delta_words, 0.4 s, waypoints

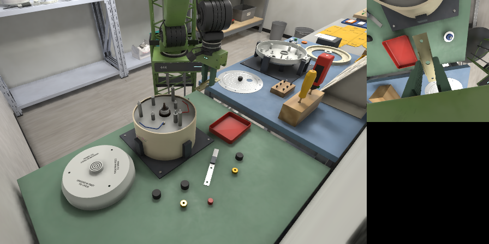R 95 433 719, 0 100 0, -70 0 71, 25. Base. Camera 585, 0 66 75, 100 0 0

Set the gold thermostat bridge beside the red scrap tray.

R right 3 down 105 away 3 cw 3 close 15 B500500499
